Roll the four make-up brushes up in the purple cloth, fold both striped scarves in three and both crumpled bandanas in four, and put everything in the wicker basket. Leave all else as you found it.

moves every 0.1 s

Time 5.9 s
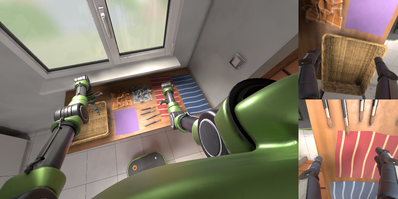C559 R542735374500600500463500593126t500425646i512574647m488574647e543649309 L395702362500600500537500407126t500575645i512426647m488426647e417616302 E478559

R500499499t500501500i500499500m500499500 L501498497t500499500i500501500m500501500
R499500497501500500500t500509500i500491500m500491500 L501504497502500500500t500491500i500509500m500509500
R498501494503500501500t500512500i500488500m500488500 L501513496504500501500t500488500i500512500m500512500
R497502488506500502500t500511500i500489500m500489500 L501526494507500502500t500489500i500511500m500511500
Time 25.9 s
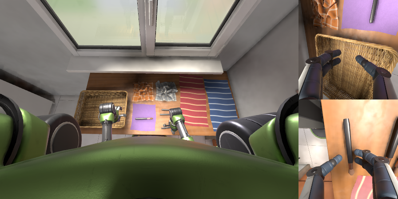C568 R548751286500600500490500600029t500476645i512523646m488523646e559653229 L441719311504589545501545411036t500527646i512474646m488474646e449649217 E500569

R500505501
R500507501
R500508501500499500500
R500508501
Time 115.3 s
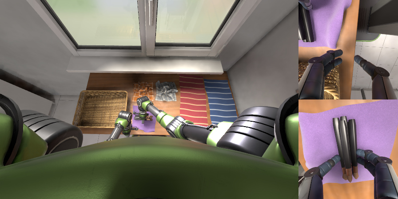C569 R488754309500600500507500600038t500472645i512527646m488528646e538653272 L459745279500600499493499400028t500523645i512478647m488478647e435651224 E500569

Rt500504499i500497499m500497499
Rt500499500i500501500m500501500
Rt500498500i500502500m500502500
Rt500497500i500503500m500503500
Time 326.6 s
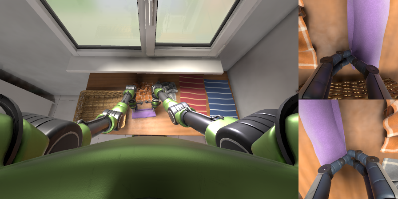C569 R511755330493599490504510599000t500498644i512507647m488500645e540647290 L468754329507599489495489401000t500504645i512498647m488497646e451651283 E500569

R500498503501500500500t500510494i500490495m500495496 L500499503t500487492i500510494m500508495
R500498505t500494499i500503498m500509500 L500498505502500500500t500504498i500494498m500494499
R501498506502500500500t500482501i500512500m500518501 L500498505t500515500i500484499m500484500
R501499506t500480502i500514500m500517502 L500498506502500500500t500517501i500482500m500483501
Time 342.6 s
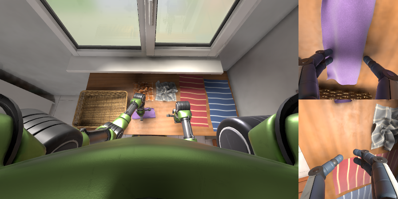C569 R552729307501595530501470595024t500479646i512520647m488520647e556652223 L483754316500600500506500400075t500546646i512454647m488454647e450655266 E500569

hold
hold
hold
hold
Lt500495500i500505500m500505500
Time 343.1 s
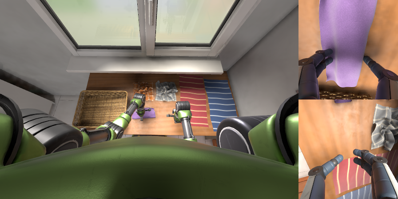C569 R552729307501595530501470595024t500479646i512520647m488520647e556652223 L483755316500600500506500400075t500546646i512454647m488454647e451655266 E500569

hold
Li500505500m500505500
Lt500495500i500505500m500505500
Lt500495500i500505500m500505500
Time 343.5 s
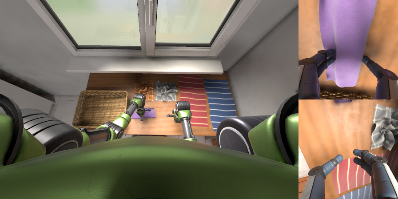C569 R552729307501595530501470595024t500479646i512520647m488520647e556652223 L483755316500600500506500400065t500542646i512460647m488460647e451655266 E500569

Lt500495500i500505500m500505500
Lt500501500i500505500m500505500
Li500505500m500505500
Li500505500m500505500
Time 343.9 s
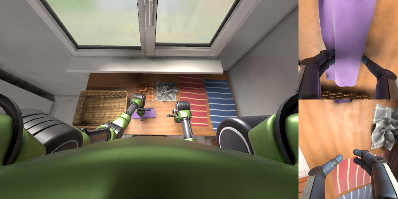C569 R552729307501595530501470595024t500479646i512520647m488520647e556652223 L483755316500600500506500400059t500540646i512465647m488464647e451655266 E500569

Li500505500m500505500
Li500505500m500505500
Li500500499m500505500
Lt500500499i500499500m500506500
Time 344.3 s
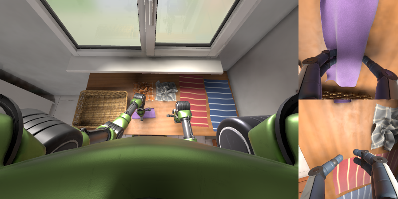C569 R552729307501595530501470595024t500479646i512520647m488520647e556652223 L483755316500600500506500400058t500542646i512467647m488467647e451655266 E500569

hold
Lt500499500i500501500m500501499
Lt500494500i500504500m500504499
Lt500490500i500507499m500507499
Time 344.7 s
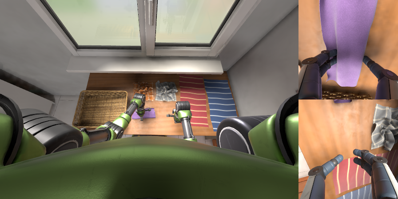C569 R552729307501595530501470595024t500479646i512520647m488520647e556652223 L483755316500600500506500400058t500543645i512467647m488467647e451655266 E500569

Lt500488499i500508499m500509499
Lm500509498
Li500508498m500510498
Lt500489498
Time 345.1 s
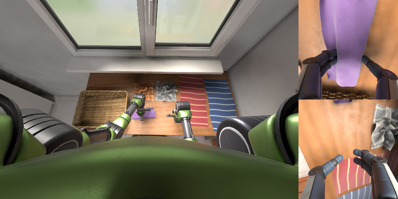C569 R552729307501595530501470595024t500479646i512520647m488520647e556652223 L483755316500600500506500400055t500541645i512468647m488469647e451655266 E500569

hold
Lt500489499
hold
hold
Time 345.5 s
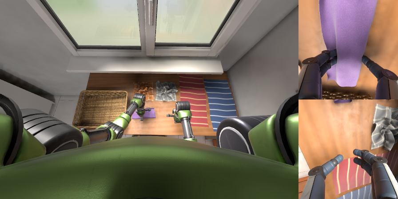C569 R552729307501595530501470595024t500479646i512520647m488520647e556652223 L483755316500600500506500400055t500541645i512468646m488469647e451655266 E500569

hold
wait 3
L499499499
hold
L500498499
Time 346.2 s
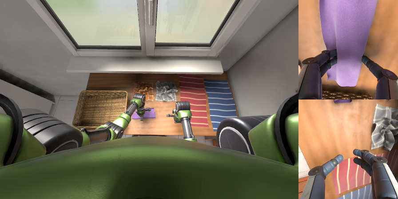C569 R552729307501595530501470595024t500479646i512520647m488520647e556652223 L483755316500600500506500400055t500541645i512468646m488469647e451655266 E500569

L500498499
L500498499
L500498499
hold
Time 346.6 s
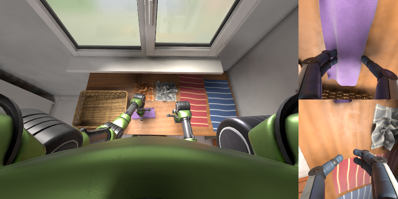C569 R552729307501595530501470595024t500479646i512520647m488520647e556652223 L483754316500600500506500400055t500540645i512468646m488469647e450655266 E500569

L500498499
hold
L500498499
hold
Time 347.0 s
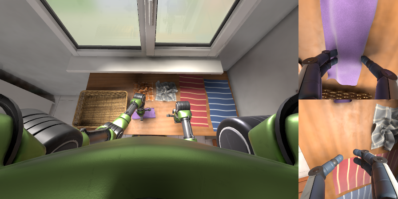C569 R552729307501595530501470595024t500479646i512520647m488520647e556652223 L483754316500600500506500400054t500540645i512469646m488469647e450655266 E500569

L499498500
L499498500
hold
L500498499
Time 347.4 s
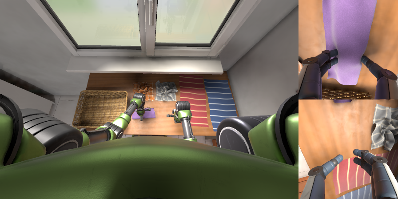C569 R552729307501595530501470595024t500479646i512520647m488520647e556652223 L483753316500600500506500400054t500540645i512469646m488469647e450655265 E500569

L500498499
L500498499
Lt500495499i500505500m500505499
hold
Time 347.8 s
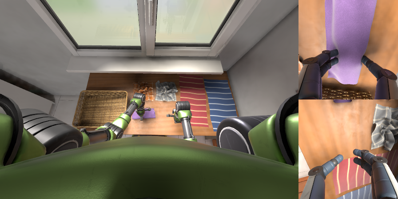C569 R552729307501595530501470595024t500479646i512520647m488520647e556652223 L483753316500600500506500400053t500539645i512469646m488469647e450655265 E500569

hold
hold
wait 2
Lt500494500
hold
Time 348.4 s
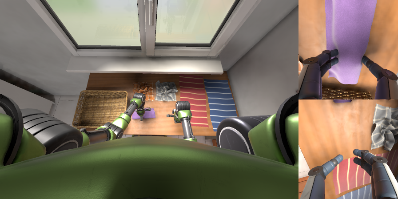C569 R552729307501595530501470595024t500479646i512520647m488520647e556652223 L483753316500600500506500400053t500540645i512469647m488469647e450655265 E500569

hold
hold
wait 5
L500499499
hold
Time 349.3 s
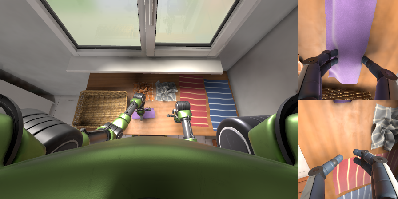C569 R552729307501595530501470595024t500479646i512520647m488520647e556652223 L483753316500600500506500400053t500540645i512469647m488469647e450655265 E500569

L500498499
hold
hold
L499498499
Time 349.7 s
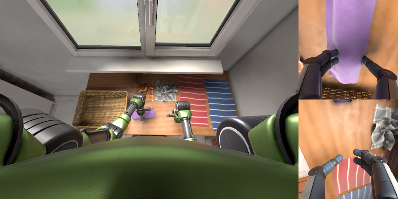C569 R552729307501595530501470595024t500479646i512520647m488520647e556652223 L483752316500600500506500400053t500539645i512470647m488470646e450656265 E500569

hold
hold
L500499499t500494499m500505499
hold
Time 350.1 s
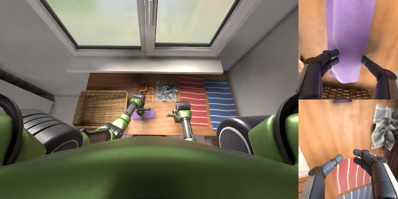C569 R552729307501595530501470595024t500479646i512520647m488520647e556652223 L483752316500600500506500400050t500538645i512470647m488471646e450656265 E500569

hold
hold
hold
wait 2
L500499500
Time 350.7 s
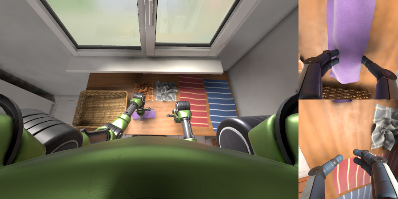C569 R552729307501595530501470595024t500479646i512520647m488520647e556652223 L483752316500600500506500400050t500537645i512470647m488471646e450656264 E500569

hold
L500498499
Li500505499m500505500
hold
